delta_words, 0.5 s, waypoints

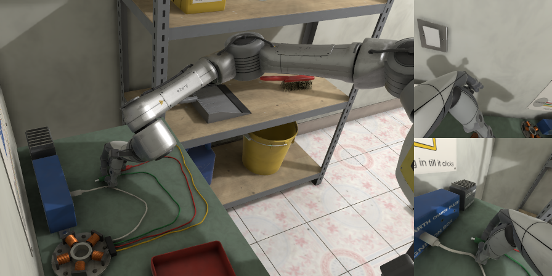R -189 760 736, -31 93 -17, -49 0 87, 0, tips 18 41 121, 19 61 122, 7 47 70, -11 45 62. L 60 428 170, -47 67 58, 76 -3 65, 104, tips 9 10 133, 25 -112 135, 6 -113 135, -11 -113 131. Camera 768, 6 63 78, 100 -10 0

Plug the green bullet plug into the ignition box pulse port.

R left 39 up 33 away 12 cw 4t501512495i502488494m500502497r500502497 L right 1 tipaway 0
